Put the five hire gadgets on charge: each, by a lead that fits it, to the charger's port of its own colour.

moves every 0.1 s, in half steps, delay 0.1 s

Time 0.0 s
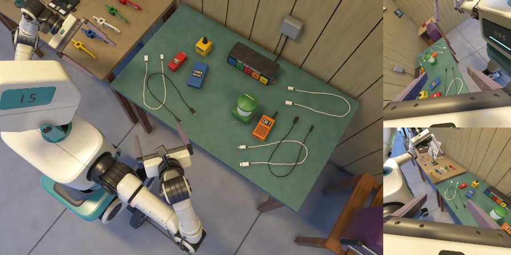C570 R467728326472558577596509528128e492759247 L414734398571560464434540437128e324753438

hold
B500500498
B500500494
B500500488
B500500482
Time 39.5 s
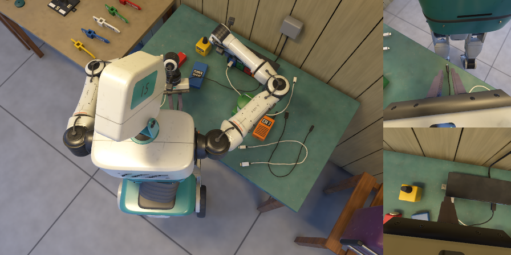C570 R535804452520594527581500442000e572749375 L476814377503588453400500493025e399762403

R460466588
R460480591 L500500500
R460490590 L500500500
R468496571
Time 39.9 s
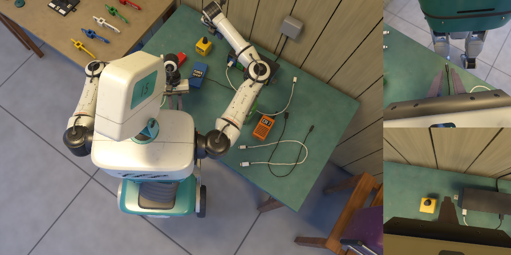C570 R527797471519595526581499442000e555745388 L475816377504588453400500493025e399764402

R479500549
R492502525
hold
R502500500502500500500
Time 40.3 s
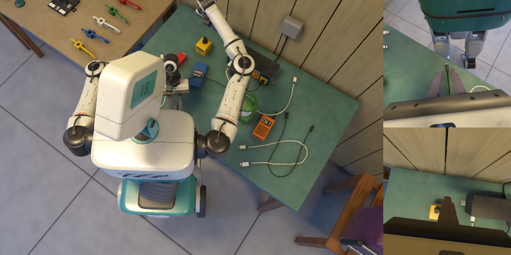C570 R523797480520594526581499442000e541744394 L475816377504588453400500493025e399764402

hold
hold
hold
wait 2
L501508496
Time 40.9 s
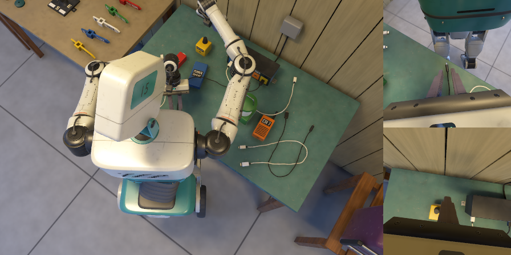C570 R523797480520594527581500442000e542744394 L475816377504588453400500493025e399764402

L502518492
L501530486
L501538484498498500500
L501536484
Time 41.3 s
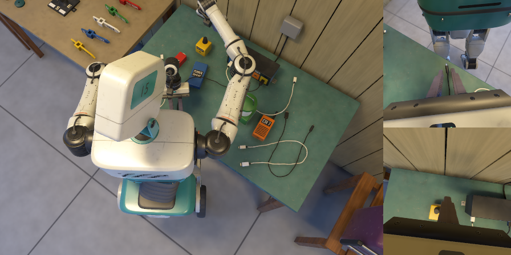C570 R523797480520594527581500442000e542744394 L476821374504588453400500493025e399766402

L501530486
L502522490
L501512494
L498506498
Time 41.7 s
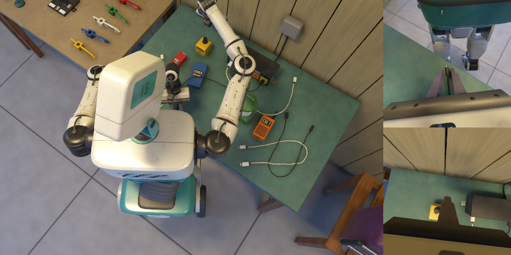C570 R523797480520594527581500442000e542744394 L476827372504588453400500492025e398770401

hold
L500500500
L500498500500500502475
hold
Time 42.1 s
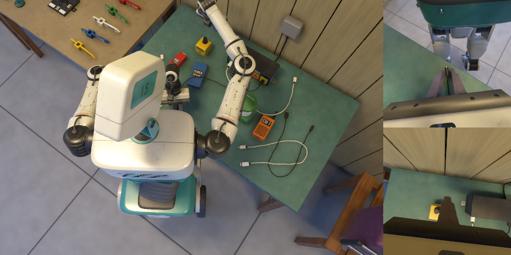C570 R523797480520594527581500442000e542744394 L476827372504588453400500492025e398770401

L500500500
hold
hold
hold
R498506502501500506500 L501488506
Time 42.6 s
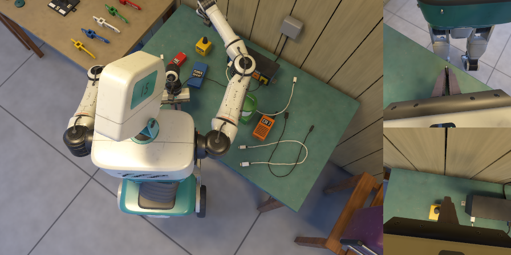C570 R523797480520594527581500442000e542744394 L476827372503588453400499492010e399770401

R496514501501500513500 L499472512
R494522501501500523500 L502454519500494500500
R492528500501498531500 L505444526500486500500
R492530500501496533500 L507446526500476500500
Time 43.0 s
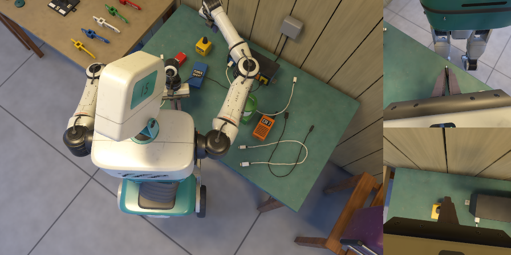C570 R522801480507596528580511442000e545746393 L476819375505588453401500488010e398767402

R489530502503496535500 L511452527500468500500
R489528502502496537500 L512458529500464500500
R491528502503494535500 L513464534500462498500
R491528502503492533500 L514468538500462498500
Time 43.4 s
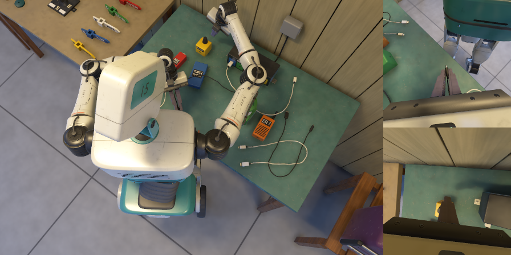C570 R520807480480594529576533445000e553753389 L479809381517588456407500464010e394762403

R490528500503492531500 L513470542500462500500
R496524501501496523500 L513474544500462500500
R498520500501498513500 L514478546500462500500
L514480548500462498500
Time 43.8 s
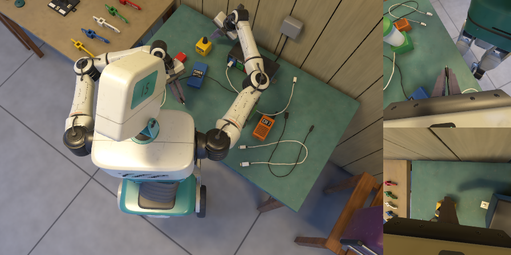C570 R518813480461587529570549449000e556760386 L482803391529588463421500439010e390758403

R500502500 L514484548500462498500
L514486548500462500500
L516488550500462500500
L515492552502462500500
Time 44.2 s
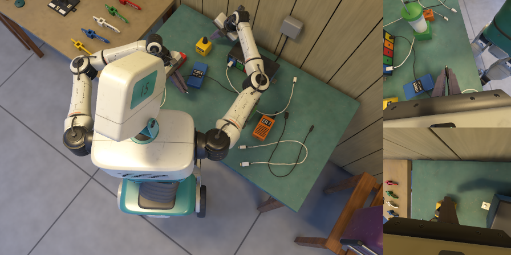C570 R518814480460587530570550449000e557761386 L485799402539588472443500418010e387756403

L515494552502462498500
L513496552500462498500
L513498554500462500500
L513502554500462500500
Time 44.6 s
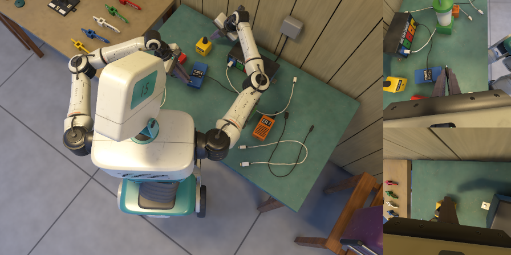C570 R518814480460587530570550449000e557761386 L488798413546588485469500405010e386754403

L513504552500462500500
L513506552502462500500
L513508552502462498500
L513510552500462498500
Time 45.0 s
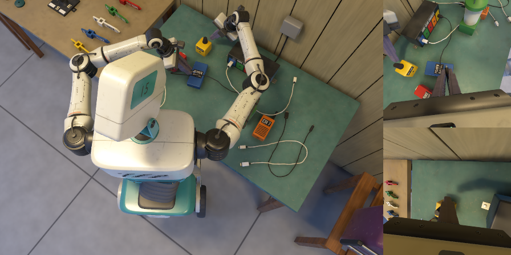C570 R518814480460587530570550449000e557761386 L491799425548588499498500400010e388752403

L511512552500462500500
L511514552502462500500
L510518549502462500500
L510520549500462500500
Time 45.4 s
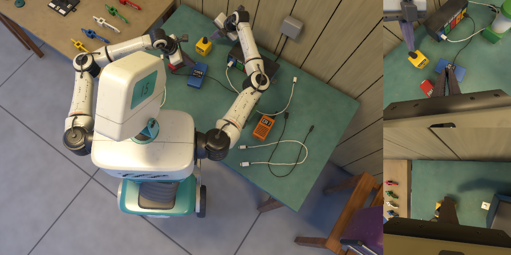C570 R518814480460587530570550449000e557761386 L494802437546588513527500404010e391751404

L510522547500462498500
L509526545502462498500
L507528542502462500500
L508530541500462500500
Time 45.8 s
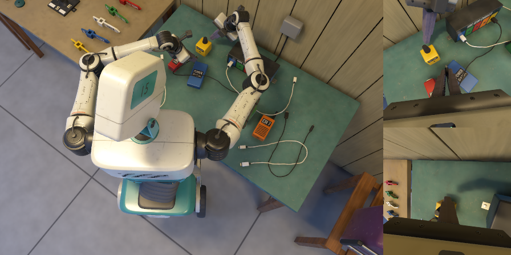C570 R518814480460587530570550449000e557761386 L496808447541588526554500416010e397752404

L508534537500462500500
L507538534500464500500
L505540532500468500500
L505536524502476500500
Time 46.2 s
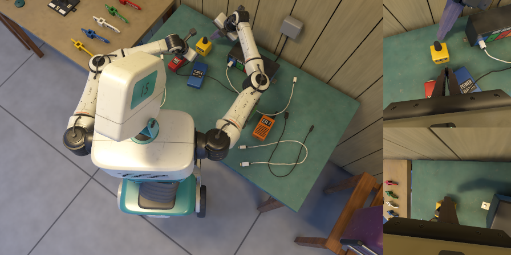C570 R518814480460587530570550449000e557761386 L498816455532588536575500434010e406754403

L504528517502486500500
L502514509
hold
hold
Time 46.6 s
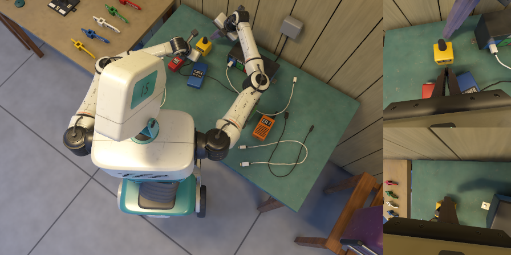C570 R518814480460587530570550449000e557761386 L498820458528588539581500441010e411756402

hold
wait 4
R496508501 L500502502
R491518502 L501504504
R487530503500502502500 L501508506500504500500
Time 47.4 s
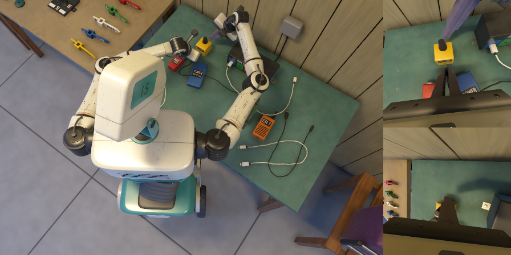C570 R518815480460587530570550449000e556761386 L498821458528588539581500441010e411756402

R485536505500504502500 L500510508
R483536502 L503508513500502500500
R485532501500502500500 L507504514500502500500
R492520500 L510502512
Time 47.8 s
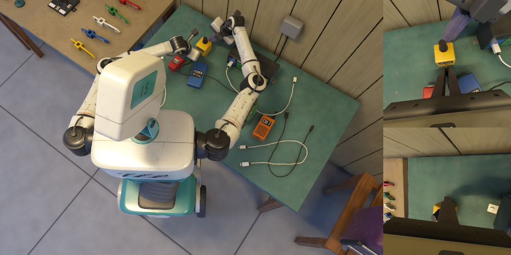C570 R514823481460586530569550448000e554765387 L499822461529588538579500439010e412758401

R494510499 L511500515
L515498518
L514498519503500497500
L516500520
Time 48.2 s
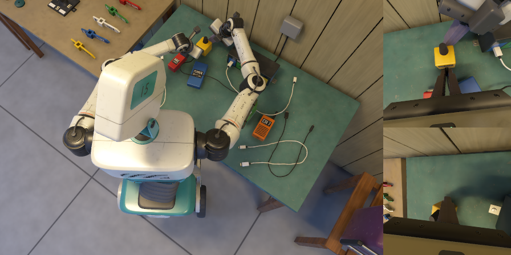C570 R514824481460586531568550447000e554766386 L501823463528588537579500439010e417758400

L518498522
L516498522
L516498520
hold
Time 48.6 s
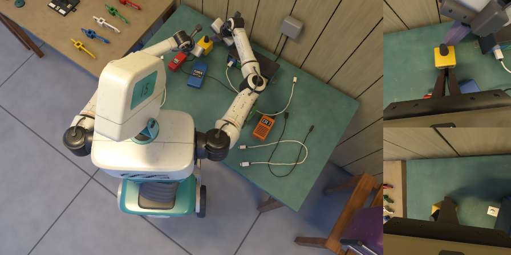C570 R515824482461586532568550447000e554766386 L502823465528589536579500439010e421758399

L513496517
hold
hold
L506496510
L503496505
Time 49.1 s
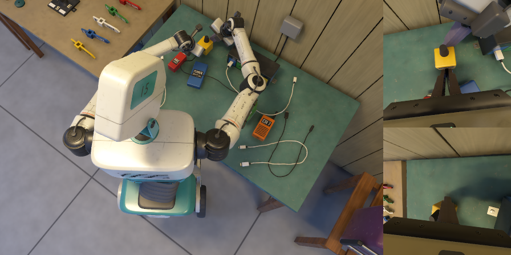C570 R515824482461586533568550447000e554766386 L503823465528589536579500439011e422758399

L497496497505500497500
L492496490502500498500
L492498488
L492498488
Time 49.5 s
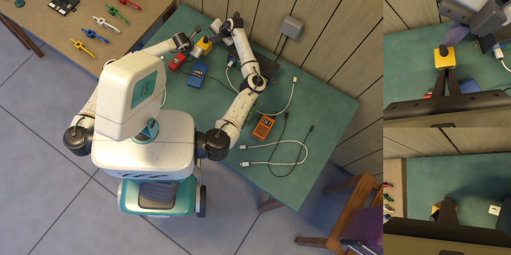C570 R514824481460586531568550447000e554766386 L501823464529588538579500439011e418758400

hold
hold
hold
hold
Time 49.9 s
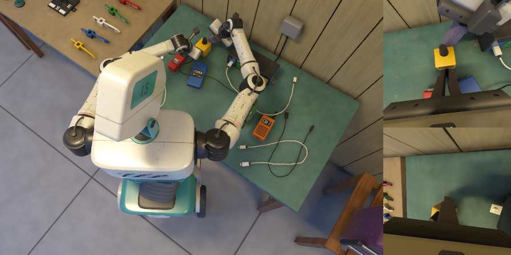C570 R513825481460586530569550447000e554766386 L500823462529588538579500439011e415758401

hold
L500498500500500500512
hold
hold
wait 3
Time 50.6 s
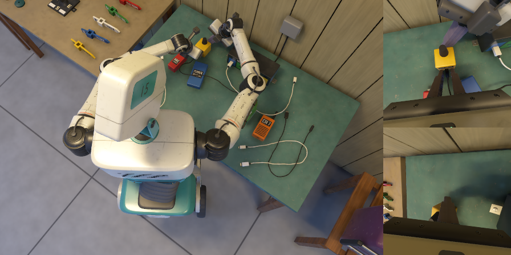C570 R513825481460586530568550447000e554766386 L500822462529588538579500439023e415758401

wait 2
R506490501 L498490498
R510476500 L497476495498500500477
R518456494 L500458490497498497500
R527440489500500498526 L503450486493494494500
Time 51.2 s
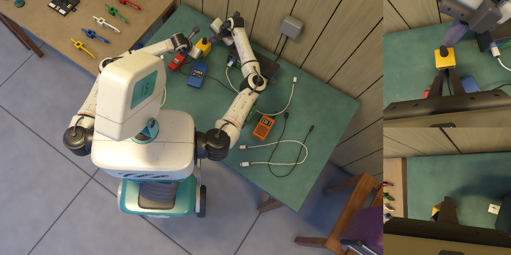C570 R514822481460586530569550447000e555765386 L500820462529588537579499439023e414756401

R536428483499500496500 L507456485486488489500
R544426475497498493500 L511466486480486481500
R557430465498496489500 L513472487478484479500
R568436460499494487500 L513474487478484479500
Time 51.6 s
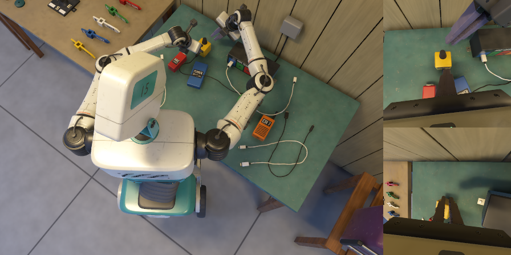C570 R522807477463588530570548447023e561758384 L501810459535588531583486446000e412753402

R578446454499494485500 L513472487480484477500
R582456450499494485500 L513472488481484475500
R587466449499494485500 L515470487481484475500
R589472448499492485500 L513470488484486478500
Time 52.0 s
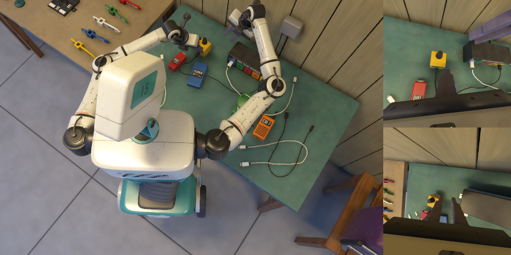C570 R539795467471591528577540450026e570752376 L504804456547586522585464461000e409754402

R592480446499492485500 L510474492489490483500
R592488446499494485500 L507480495494494490500
R592494446499494485500 L505488497497498495500
R594498447501492484500
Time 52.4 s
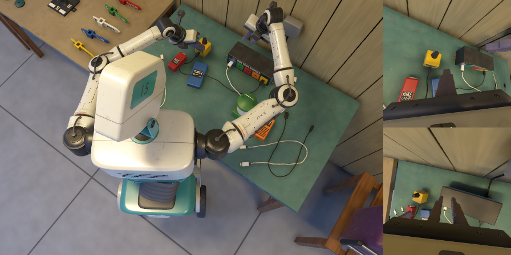C570 R559790455480594527583531454026e579750365 L507798454556581519582450471000e406755403

R594504447501492484500
R594510447501492486500
R592516446501494486500
R591522448501494484500
